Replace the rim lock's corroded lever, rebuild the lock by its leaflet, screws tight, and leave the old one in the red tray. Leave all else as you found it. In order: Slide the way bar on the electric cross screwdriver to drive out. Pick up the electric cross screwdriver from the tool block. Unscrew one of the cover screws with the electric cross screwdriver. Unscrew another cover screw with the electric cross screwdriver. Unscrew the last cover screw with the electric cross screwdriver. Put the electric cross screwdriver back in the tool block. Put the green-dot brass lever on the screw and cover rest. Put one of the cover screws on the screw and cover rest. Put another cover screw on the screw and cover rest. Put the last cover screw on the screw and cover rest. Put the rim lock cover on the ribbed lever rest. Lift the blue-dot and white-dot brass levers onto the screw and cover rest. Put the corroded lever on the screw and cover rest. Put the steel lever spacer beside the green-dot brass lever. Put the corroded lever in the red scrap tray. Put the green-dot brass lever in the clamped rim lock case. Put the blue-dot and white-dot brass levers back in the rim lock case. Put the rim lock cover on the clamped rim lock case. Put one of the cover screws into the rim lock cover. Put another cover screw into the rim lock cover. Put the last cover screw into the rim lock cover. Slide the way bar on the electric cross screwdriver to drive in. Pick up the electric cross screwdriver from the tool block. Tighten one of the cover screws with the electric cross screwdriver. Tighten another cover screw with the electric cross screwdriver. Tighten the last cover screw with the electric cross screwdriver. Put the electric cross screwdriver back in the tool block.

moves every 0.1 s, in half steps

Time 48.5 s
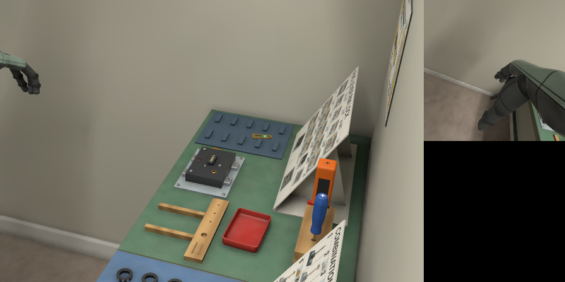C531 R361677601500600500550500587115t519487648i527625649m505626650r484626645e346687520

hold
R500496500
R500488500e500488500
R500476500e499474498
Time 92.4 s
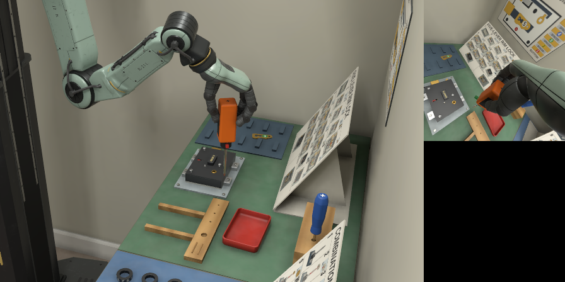C531 R515658548501600503597499523036t520528649i527583650m505582650r484577645e426652570

R580480433500490500500
R582480432500488500500
R581480435499488498500
R581482435499490498500
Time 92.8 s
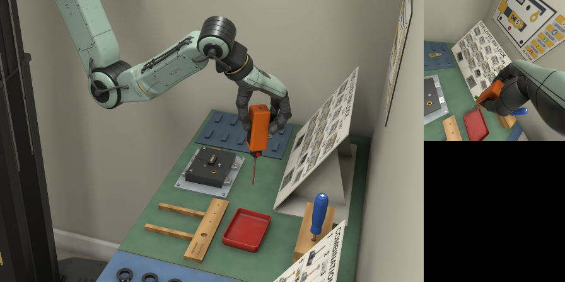C531 R531655535500600503595499531036t520528649i527583650m505582650r484577645e445643557

R580484438499490498500
R580490442499490498500
R581498448498490496500
R576504456498490496500
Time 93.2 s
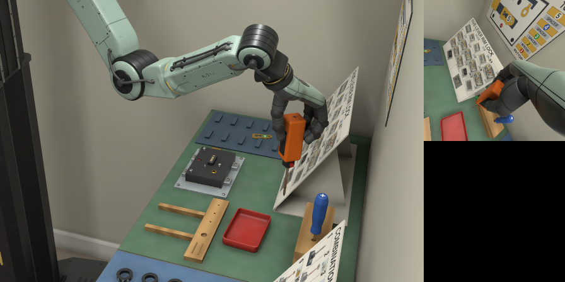C531 R551653520499600503592499540036t520528649i527583650m505582650r484577645e460630545

R571506463499492498500
R566508470499492498500
R555508476498492496500
R543508482498494496500m500488495
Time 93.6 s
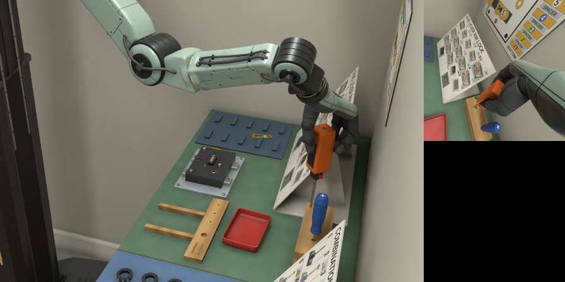C531 R565655513499600504589499546036t520528649i527583650m505582650r484577645e471617538

R524504490
hold
hold
hold
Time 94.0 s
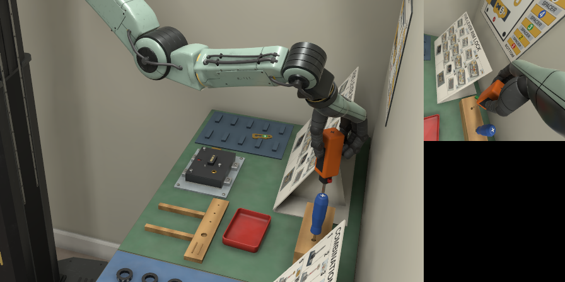C531 R569656511500600503588499547036t520528649i527583650m505582649r484577645e474614537

hold
R503512501501498502500
R503524501500496504500
R501526502
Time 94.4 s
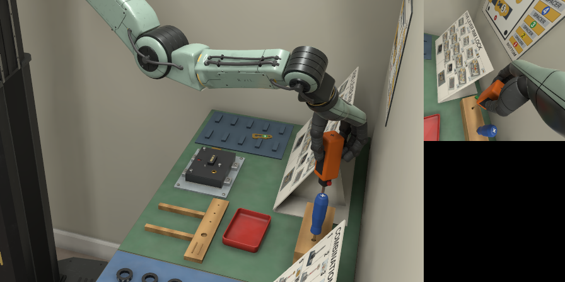C531 R569658511499600504588499548036t520528649i527583650m505582649r484577645e474613537

R500524500500500500500
R500528500
R497536499
R498542501
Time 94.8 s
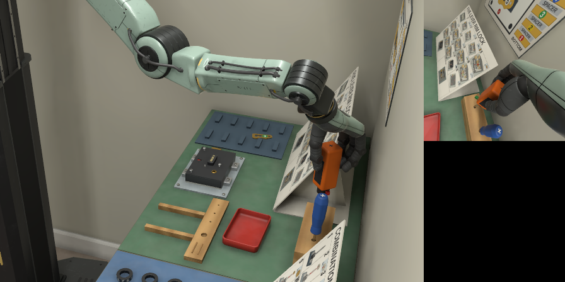C531 R569665511498600504587500549036t520528649i527583650m505582649r484577645e474614537

R500544500
R500538500
R500530500
R498516501
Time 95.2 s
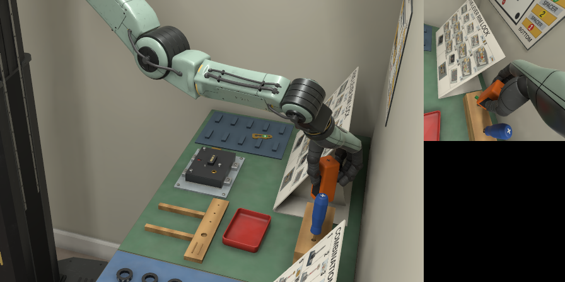C531 R569675511498600504587500549036t520528649i527583650m505582649r484577645e474614537

hold
hold
hold
hold
R500500500t502516496i499489497m501494498
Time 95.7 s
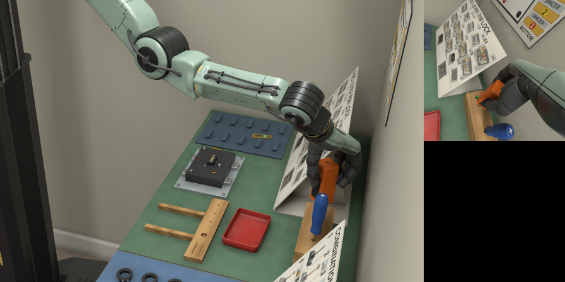C531 R569676511498600503587500548036t520528649i527583650m505582649r484577645e474614537

Rt500499500i500499500m500499500
Ri500501500m500501500r500501500
hold
Rt500501500i500501500m500501500r500502500
Rt500500499i500501500m500501500r500502500
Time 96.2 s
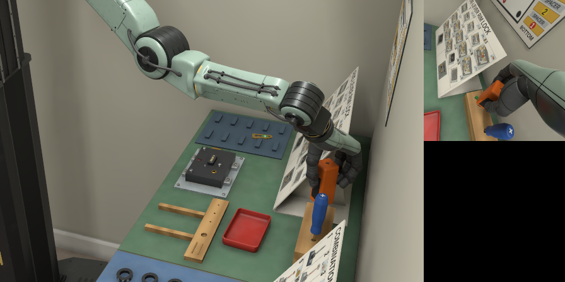C531 R569676511498600503587500548041t520525649i527585650m505584650r484578645e474614537

Rt500496500i500505500m500505500r500505500
Rt500493500i500508500m500508500r500512500
Rt500493500m500508500r500512500
Rt500497500m500505500r500510500
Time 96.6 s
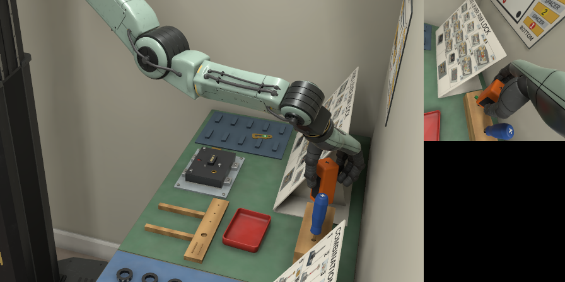C531 R569676511498600503587500548055t520518649i527593650m505592650r484591646e474614537

hold
hold
R500490500
R500472500
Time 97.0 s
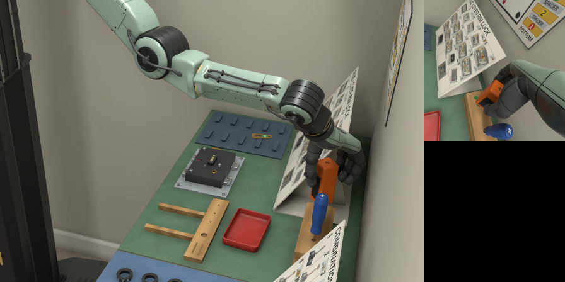C531 R569674511498600503587500548056t520518649i527594650m505593650r484594646e474614537

R500452500
R498436501
R498438501
R500454500
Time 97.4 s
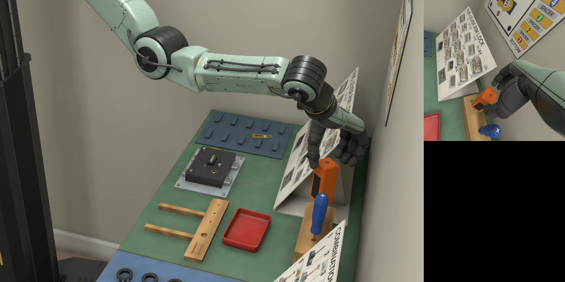C531 R569661511499600503588500548056t520518649i527594650m505593650r484594646e474614537

R502472499
hold
hold
hold
hold
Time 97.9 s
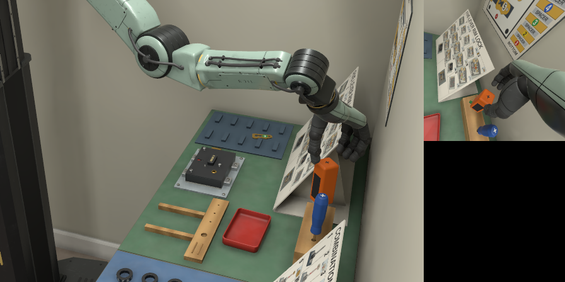C531 R569659511498600503587500548056t520518649i527594650m505593650r484594646e475613537

Rt500499500i500502500
Rt499493501i498509501m500489496r500493498
Rt500482501i496518501m501470476r500473485
Rt500474500i494524499m502462454r502459462
Rt501479499i495521497m502477455r503467447
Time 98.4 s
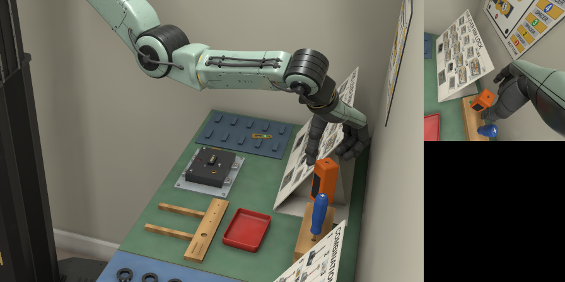C531 R569659511498600503587500548068t520500650i523614651m506561622r484563626e475613537

Rt500487498m501491472r502484458
Rm501499487r501496479
Rm501499493r500499492
Rr500501494
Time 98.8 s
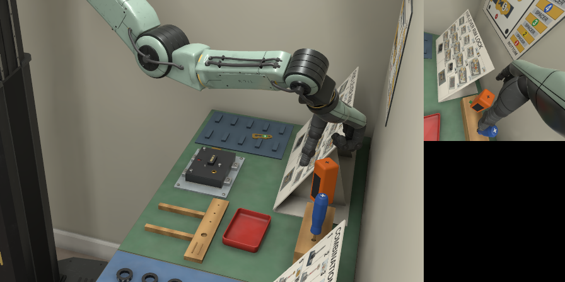C531 R569659511498600503587500548081t520488648i520623649m508553592r487548584e475613537

R487504509500502500500t500503501i500496501r500501496
R467512524500504500500t500506501i500493501
R448522539498506501500t500509501i500491500
R437524544497510499500t499510500i499494499
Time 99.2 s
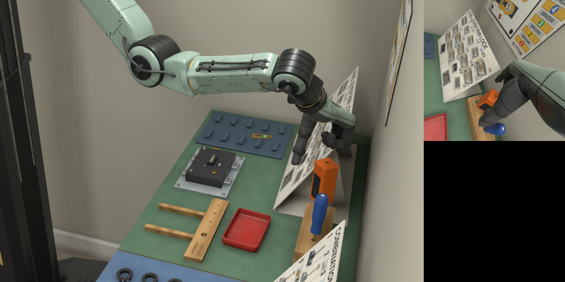C531 R563662516499600503589500546070t520494649i520614652m508552590r487549580e468622541

R433528549500510500500t499510500i499495499
R428532552500510500500t500510500i500495499
R422536557498512501500t500510500i500492500
R424538567498512501500t500509496i500491495
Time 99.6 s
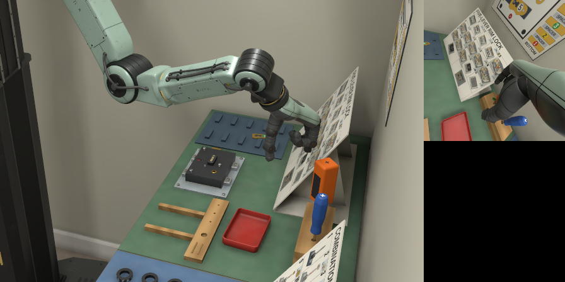C531 R547668527500600501593500538052t519507649i520605650m508552590r487549580e452639553

R431538575498512501500t500509490i500491490
R447538584501512502500t501508499i501493501m500500498r500500499
R463540592501512502500t500496504i500501499m500500499r500499500
R482540595500512500500t500496503i500498493r500500501
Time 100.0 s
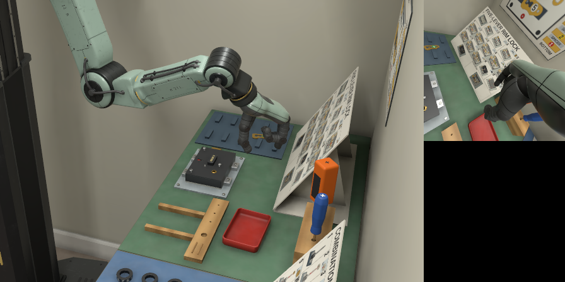C531 R535676545500600500596500529040t520515647i520596647m508553589r487548579e435649567

R498538598500512500500t500501494i500499492m500500501r500500501
R509534599500510500500t500504492i500499495
R514534599500510500500t500504491
R515534598502510499500t500505499i501494498m500500499r500500498
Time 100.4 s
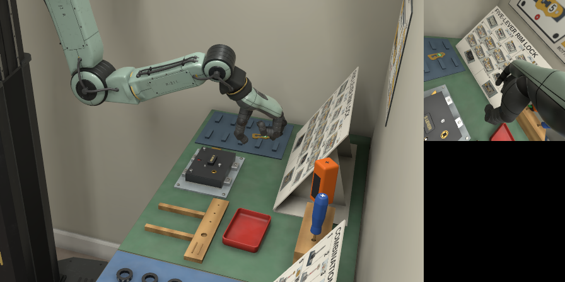C531 R535683564500600500598500521038t520517640i520594638m508552590r487548580e428652576

R515534601501510497500t500500498i500500499m499500500r500500499
R515534601501510497500t501500498
R516534600502510499500t500499497r500500501
R515534598502512499500m501500500
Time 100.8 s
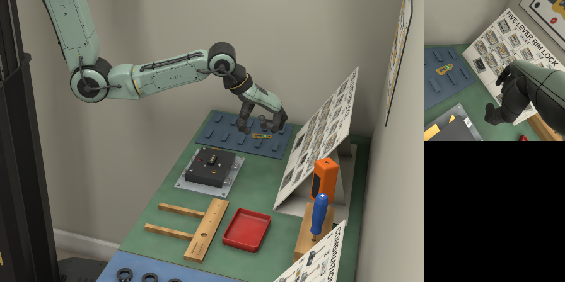C531 R539692589500600500599500512035t520518637i520594637m507552590r487548579e426652581

R516534600501512497500
R516534600501510497500
R515534598501510497500
R514534599501510497500
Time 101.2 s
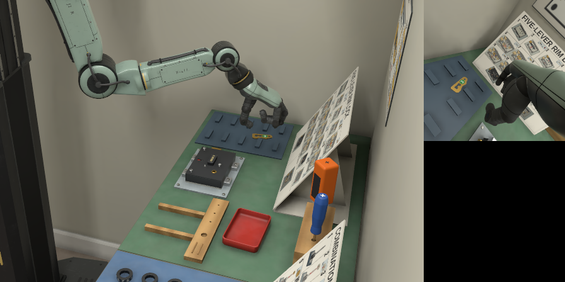C531 R543699608501600500600499504036t520518636i520594637m508552589r487548580e429652587

R513536597502510499500
R513542586502508499500
R511552569502506499500
R507554539502504499500
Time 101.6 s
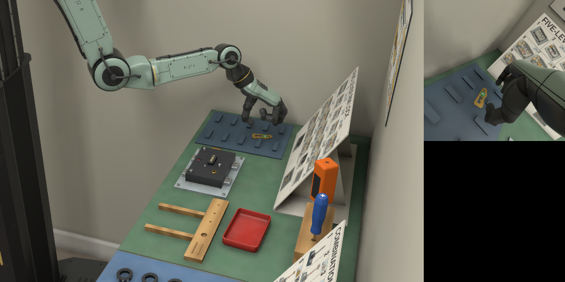C531 R546709630501600500600499497036t520518636i520594637m508552589r487548580e435649594

R503544514
R500526500
hold
hold
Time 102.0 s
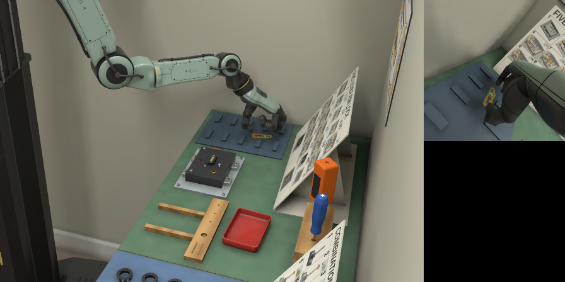C531 R546716632502600501600498496036t520518636i520594637m508552589r487548580e436649595

hold
hold
R501514497497500499500
R501528497496502500500
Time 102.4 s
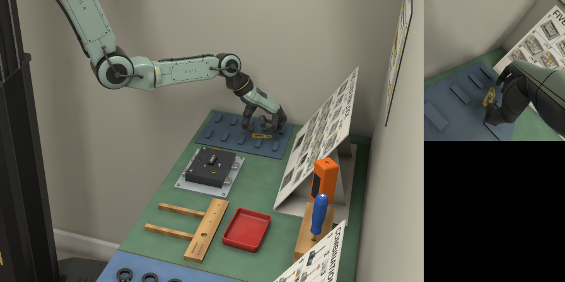C531 R546716631502600500600498496036t520518636i520594637m508552589r487548580e436649595

R502528499496502500500
R500518500
R497510499
Rt501499501
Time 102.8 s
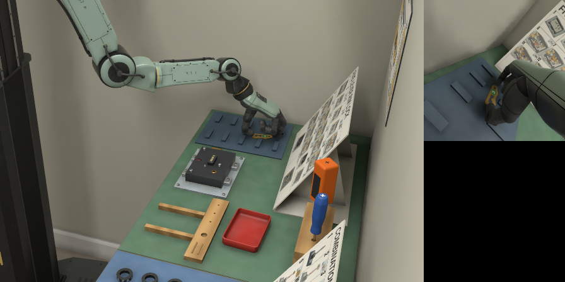C531 R547720631502600498600498495035t520519635i520594637m508552589r487548580e438648595

R499510498t502503494i501496494
Rt502504493i501495493
Rt502504495i501496495
Rt499501502i500497501
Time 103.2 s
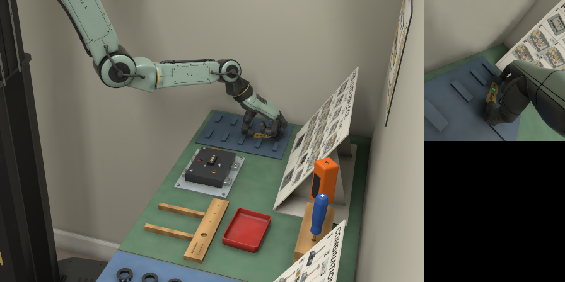C531 R547721631502600498600498495033t522521630i521594632m508552589r487548580e438648595

Rt499503503i501494502m500500497r500500497
Ri501493501m500499496r500500496
Rt500505499i501493498m500500496
Rm500500496r500500497
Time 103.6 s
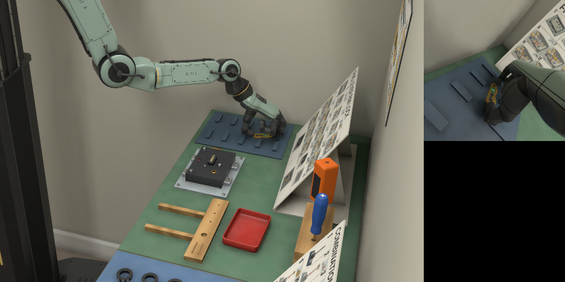C531 R547721631502600498600498495032t521521633i521592634m508552586r487548577e438648595

Ri501494498m500500496r500500497
Rm500500496r500500497
Rm500500496r500501497
R499496498m500500496r500501497
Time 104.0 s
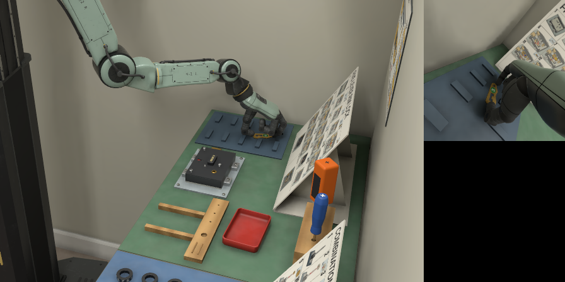C531 R547721631502600498600498495032t521521632i521592634m508552580r487549572e437648595

R499486498
R496474493500502500500m500501497r500501497
R490464481500508500500
R483454464500514500500
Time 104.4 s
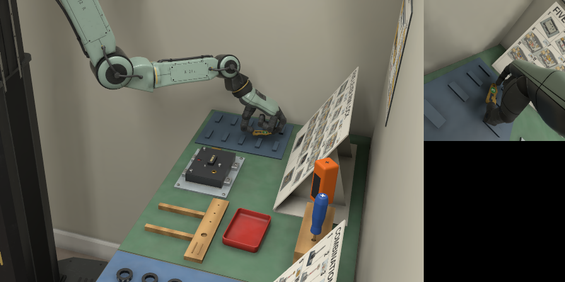C531 R545716629502600498600498492033t521521632i521592634m508553576r487550569e435649594

R476444445501520502500m500501499r500502499
R467448429501528502500
R460464419499532503500
R459480413498534501500
